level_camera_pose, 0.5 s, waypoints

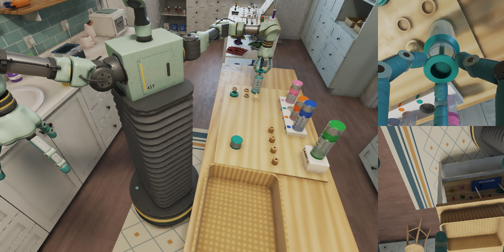R -367 387 305, 0 100 0, 79 0 61, 142, tips 0 -82 147, 71 41 147, -71 41 147. L 455 602 1171, 0 100 0, 24 0 97, 38, tips 0 27 146, 23 -14 147, -24 -14 146. Base. Camera 780, 0 68 73, 100 0 0
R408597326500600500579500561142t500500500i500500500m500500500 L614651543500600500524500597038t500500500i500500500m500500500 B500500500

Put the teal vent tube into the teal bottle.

L614656543500600500524500597023t500496499i495503498m505503498
